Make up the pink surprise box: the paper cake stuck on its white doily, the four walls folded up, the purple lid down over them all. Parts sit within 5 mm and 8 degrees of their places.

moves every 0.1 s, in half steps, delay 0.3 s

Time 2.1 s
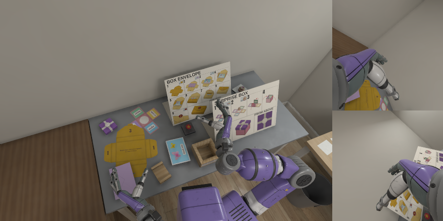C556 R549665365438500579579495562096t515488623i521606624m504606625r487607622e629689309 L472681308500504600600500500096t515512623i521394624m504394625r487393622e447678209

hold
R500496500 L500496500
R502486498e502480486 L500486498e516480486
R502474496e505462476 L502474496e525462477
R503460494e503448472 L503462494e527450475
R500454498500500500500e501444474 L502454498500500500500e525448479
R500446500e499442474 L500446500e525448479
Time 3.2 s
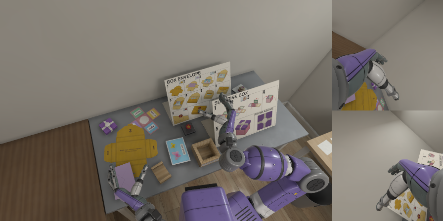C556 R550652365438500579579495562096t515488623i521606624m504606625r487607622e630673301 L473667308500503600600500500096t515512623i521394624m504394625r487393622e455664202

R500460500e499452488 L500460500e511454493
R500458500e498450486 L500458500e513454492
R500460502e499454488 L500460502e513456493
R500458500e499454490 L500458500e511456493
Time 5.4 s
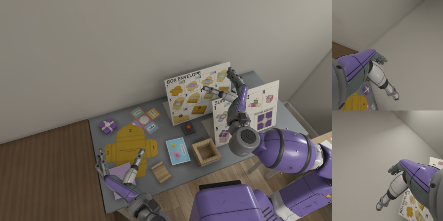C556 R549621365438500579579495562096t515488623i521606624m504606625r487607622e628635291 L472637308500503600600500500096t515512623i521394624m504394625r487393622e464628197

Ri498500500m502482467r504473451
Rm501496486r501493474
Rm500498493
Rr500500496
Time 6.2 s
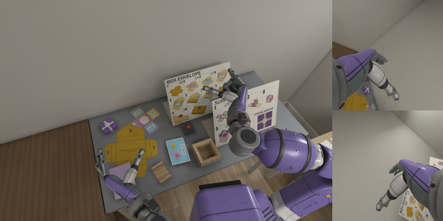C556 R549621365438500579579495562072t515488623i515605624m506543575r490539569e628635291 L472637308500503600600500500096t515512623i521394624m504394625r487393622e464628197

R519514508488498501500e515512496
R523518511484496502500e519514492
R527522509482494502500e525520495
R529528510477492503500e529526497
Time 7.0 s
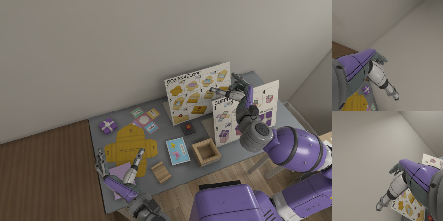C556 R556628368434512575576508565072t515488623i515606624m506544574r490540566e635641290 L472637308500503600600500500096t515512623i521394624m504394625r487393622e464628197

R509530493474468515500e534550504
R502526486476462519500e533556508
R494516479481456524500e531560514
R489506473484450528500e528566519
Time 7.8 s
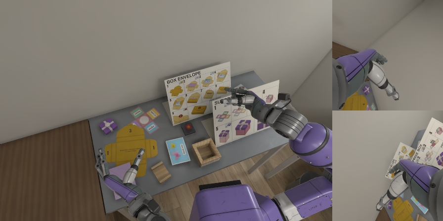C556 R558639361404510525526548584072t515488623i515606624m506544574r490540566e650666294 L472637308500503600600500500096t515512623i521394624m504394625r487393622e464628197

R497436461507446555500e492566551
R504426466509450559500e483562558
R511420475508456563500
R516416486508460565500
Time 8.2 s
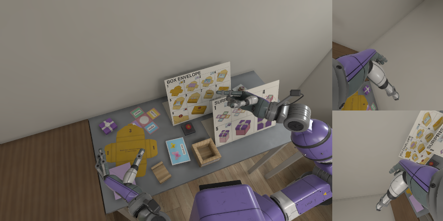C556 R556628351404475484474547585072t515488623i515606624m506544574r490540566e651681303 L472637308500503600600500500096t515512623i521394624m504394625r487393622e464628197

R517418496504466563500
R511420509499472560500e447524568 Le502500500
R500424518493476556500e443510568
R485426524488478549500e434496567 Le500498500
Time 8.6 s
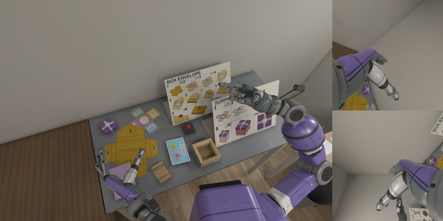C556 R559612346430443457436523573072t515488623i515606624m506544574r490540566e646689313 L472637308500503600600500500096t515512623i521394624m504394625r487393622e464628197

R470434533479484540500e432486560 Le500502500
R481432556461490536500e440482549
R510432586438494533500
R530446604424494529500
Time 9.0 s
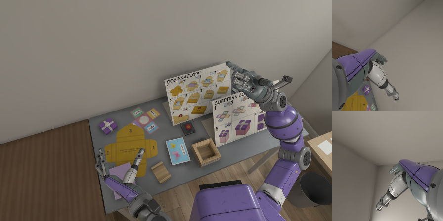C556 R561594349467420450420496560072t515488623i515606624m506544574r490540566e634691328 L472637308500503600600500500096t515512623i521394624m504394625r487393622e464628197

R530468604420492525500
R519488597421490521500e468480516
R510506588421486519500e459482519
R513520578421482523500
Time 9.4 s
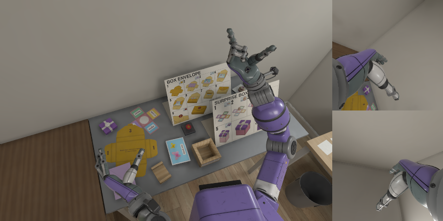C556 R562579370493401492417501556072t515488623i515606624m506544574r490540566e621686337 L472637308500503600600500500096t515512623i521394624m504394625r487393622e464628197

R522532567418480526500
R532540554420478531500e475482509
R533550542422478533500e475488509
R528554532424478531500e473488509
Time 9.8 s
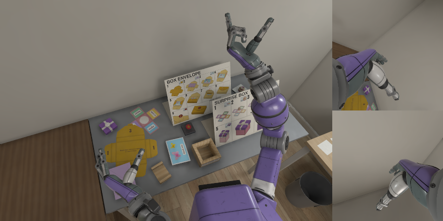C556 R565582390505412547410516541072t515488623i515606624m506544574r490540566e614682340 L472637308500503600600500500096t515512623i521394624m504394625r487393622e464629197

R522556519430480530500e473486509
R494572519427478521500
R436622543417472502500e473486507
R393662554413468487500e473492507
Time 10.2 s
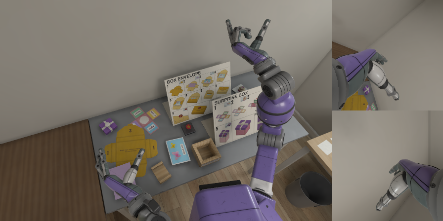C556 R572594400509453588402511516072t515488623i515606624m506544574r490540566e609680342 L472637308500503600600500500096t515512623i521394624m504394625r487393622e464628197

R386678543411468483500e473496507
R411664518417472484500e477494505
R432650498423476485500e479494506
R451630486429482485500e477494505
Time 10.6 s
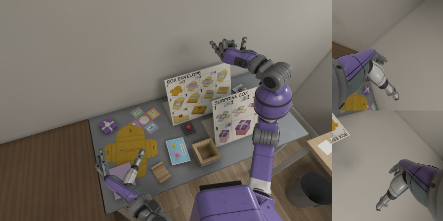C556 R556624408491512599401512489072t515488623i515606624m506544574r490540566e603678343 L472637308500503600600500500096t515512623i521394624m504394625r487393622e464628197

R464614480435486486500e475496507
R475592477443488487500e477498503
R483578474449490490500e481498504
R491562475457494491500e485494504
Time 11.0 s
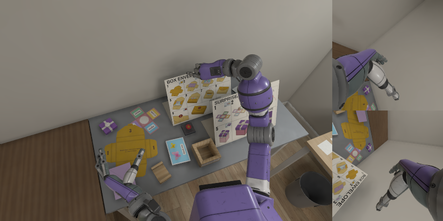C556 R543654407481558579406511469072t515488623i515606624m506544574r490540566e600678344 L472637308500503600600500500096t515512623i521394624m504394625r487393622e464628197

R495548477465496492500e490496503
R496538481469496492500e490494499
R498530486476496495500
R499520488482498496500
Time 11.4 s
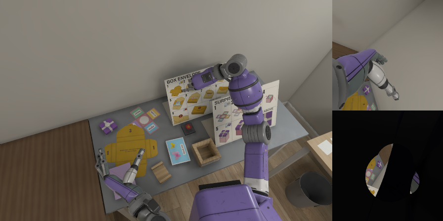C556 R539672401482585550409505460072t515488623i515606624m506544574r490540566e597678345 L472637308500503600600500500096t515512623i521394624m504394625r487393622e464628197

R501512492488500499500
R500506496494500499500
hold
hold
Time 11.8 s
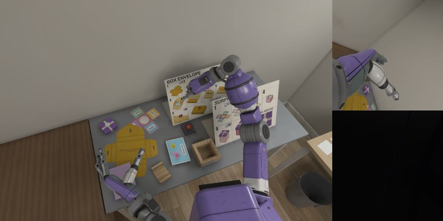C556 R538679396485593532410501457072t515488623i515606624m506544574r490540566e594677345 L472637308500503600600500500096t515512623i521394624m504394625r487393622e464628197

hold
B500499500
B500497500
B500494501
B500491501
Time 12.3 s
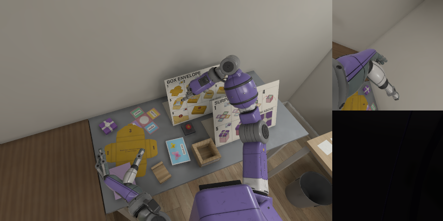C556 R539680396485594531410500457072t515488623i515606624m506544574r490540566e594677345 L472637308500503600600500500096t515512623i521394624m504394625r487393622e464628197

B501489501
B501487501
B501484501
B500482502
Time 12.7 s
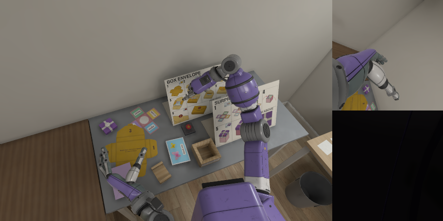C556 R541680398485594531410500457072t515488623i515606624m506544574r490540566e597677347 L475637310500503600600500500096t515512623i521394624m504394625r487393622e467628199

B500480502
B501477502
B501475502
B501473502
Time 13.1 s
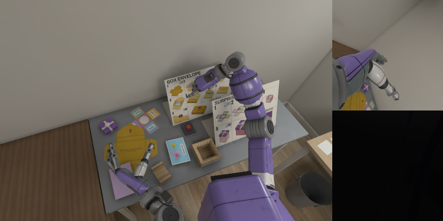C556 R547680402485594531410500456072t515488623i515606624m506544574r490540566e603677351 L481637314499503600600500501096t515512623i521394624m504394625r487393622e474628202

B501472502
B501469503
B501468503
B502466503
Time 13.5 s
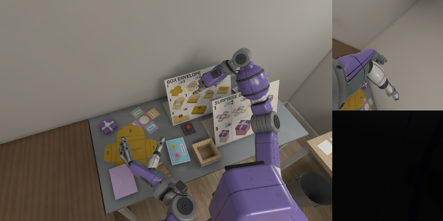C556 R554680407485594531410500456072t515488623i515606624m506544574r490540566e609677356 L489637319499503600600500501096t515512623i521394624m504394625r487393622e481628206

B502465503
B501463504
B501462503
B501462503
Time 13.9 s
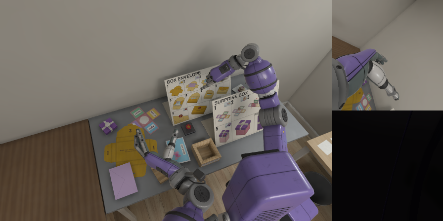C556 R564680415485594531411500455072t515488623i515606624m506544574r490540566e619677364 L500637326498503600600500502096t515512623i521394624m504394625r487393622e492628213

B502461503
B502460504
B502459504
B501459504
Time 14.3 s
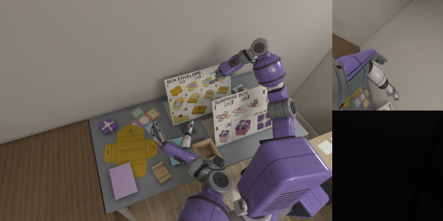C556 R576680424484594530411500454072t515488623i515606624m506544574r490540566e632677373 L513637334497503600600500503096t515512623i521394624m504394625r487393622e506628221

B501459504
B502459503
B502460503
B502460504
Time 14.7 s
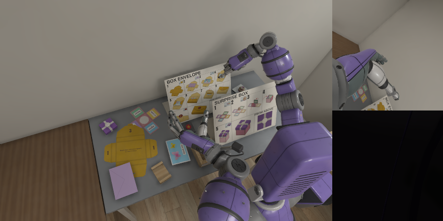C556 R588680433484594530412500453072t515488623i515606624m506544574r490540566e645677384 L526637343495503600600500505096t515512623i521394624m504394625r487393622e521628230

B501461504
B501461503
B501461503
B502462503
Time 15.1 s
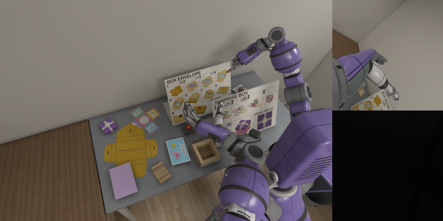C556 R601680443484594530412500452072t515488623i515606624m506544574r490540566e657677394 L539637352494503600600500506096t515512623i521394624m504394625r487393622e535628239

B502463504
B502465503
B501466503
B501468503
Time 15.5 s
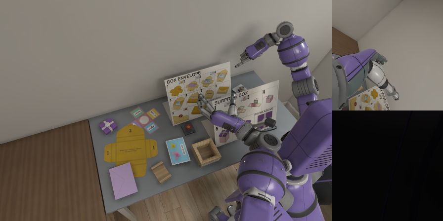C556 R613680453483594530413500451072t515488623i515606624m506544574r490540566e670677404 L552637361493503600600500507096t515512623i521394624m504394625r487393622e549628248

B501469503
B501471503
B501473502
B501475502
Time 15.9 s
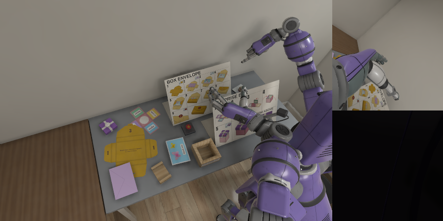C556 R624680462483594530413500450072t515488623i515606624m506544574r490540566e683677415 L564637370492503600600500508096t515512623i521394624m504394625r487393622e564628258

B501477502
B501480502
B501481502
B500484501
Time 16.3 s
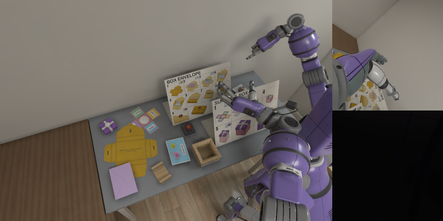C556 R631680468483594530414500450072t515488623i515606624m506544574r490540566e689677421 L572637375492503600600500508096t515512623i521394624m504394625r487393622e571628263

B500486501
B500489501
B501491501
B501494501
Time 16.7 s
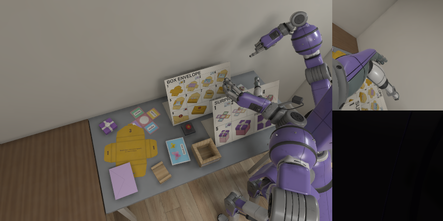C556 R636680473483594529414500449072t515488623i515606624m506544574r490540566e696677426 L578637380491503600600500509096t515512623i521394624m504394625r487393622e579628268

B500497500
hold
hold
hold
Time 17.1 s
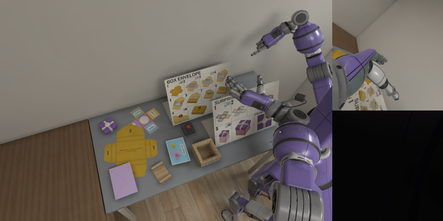C556 R638680475483594529414500449072t515488623i515606624m506544574r490540566e698677428 L580637382491503600600500509096t515512623i521394624m504394625r487393622e581628269

hold
hold
hold
R500524500t500501500i500499500
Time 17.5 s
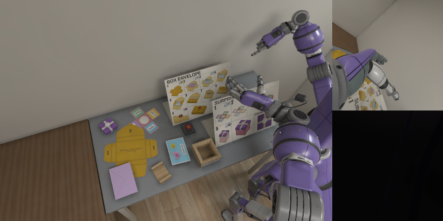C556 R638680474483594530414500449072t515488623i515606624m506544574r490540566e698677428 L580637381491503600600500509096t515512623i521394624m504394625r487393622e581628269

R500552500t500506502i500494502
R502574500t500511501i500489501
R502588500t500515501i500485501
R500598498i500488500
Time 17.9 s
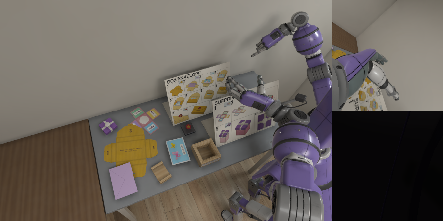C556 R638683474483594530414500449071t515489623i515604624m506544574r490540566e699679428 L580637381491503600600500509096t515512623i521394624m504394625r487393622e581628269

R500604498t500510500i500490500e542552494
R502610498t500511500i500488500
R502610500t500503500i500498500
R500606500t500513499i500489499m500500498r500500498
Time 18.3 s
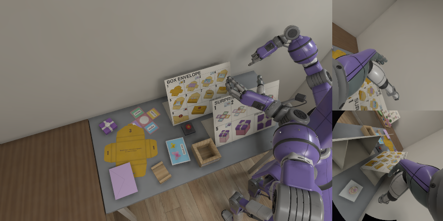C556 R638705474483594530414500449045t515505625i515587626m506544574r490540566e709694428 L580637381491503600600500509096t515512623i521394624m504394625r487393622e581628269

R500606500t500502500i500497500m500499500r501500500
R502596498t500503500r500500501
R502584498t500506499i500494499m500500501r500500501
R502564500t500501500i500501500
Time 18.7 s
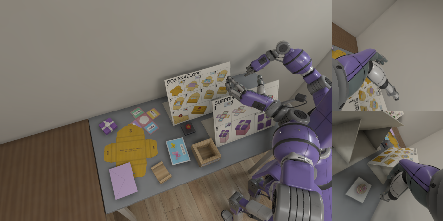C556 R639726474483594530414500449030t515515624i515577625m506544573r490540565e714702427 L580637381491503600600500509096t515512623i521394624m504394625r487393622e581628269

R500548500i500502500
R500526500
hold
hold
